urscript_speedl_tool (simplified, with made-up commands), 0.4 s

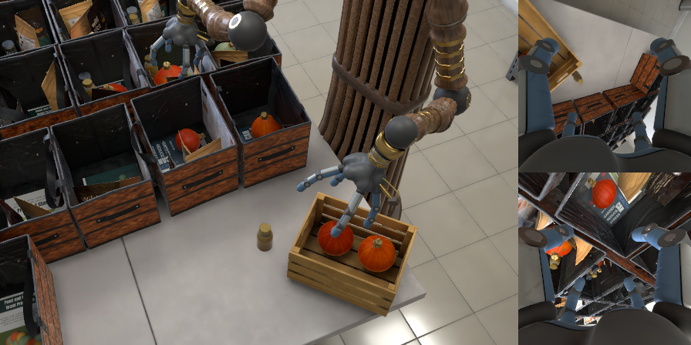R -299 1390 1592, -29 95 -10, -87 -30 -38, 140, tips 0 -83 179, 76 0 179, 0 76 179, -76 0 179. L 217 1286 886, -50 84 -20, -10 -29 -95, 195, tips 0 110 179, 110 0 179, 0 -110 179, -110 0 179. Camera 1793, 0 79 61, 100 -1 0

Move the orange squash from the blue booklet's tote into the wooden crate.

right: speedl(in_tool([0.107, 0.002, 0.085, 0.26, 0.09, -0.59]), a=5)
right: rq_move(75)
right: set_thumb([0.000, -0.003, 0.000])
right: set_index([0.036, 0.000, 0.002])
right: set_middle([0.000, 0.036, 0.002])
right: set_ring([-0.036, 0.000, 0.002])
left: speedl(in_tool([0.174, 0.099, -0.116, -0.09, 0.06, -0.17]), a=5)
left: rq_move(0)
left: set_thumb([0.000, 0.000, 0.000])
left: set_index([0.000, 0.000, 0.000])
left: set_middle([0.000, 0.000, 0.000])
left: set_ring([0.000, 0.000, 0.000])
